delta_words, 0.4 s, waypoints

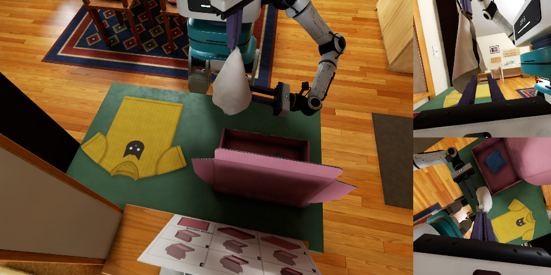R 54 484 586, 0 100 1, -74 0 -67, 2. L 114 713 595, -97 -18 18, 18 0 98, 31. Base. Camera 903, -4 87 49, 100 5 0

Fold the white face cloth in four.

R up 13 tipaway 0 close 2 L right 1 up 13 tipaway 1 tipleft 4
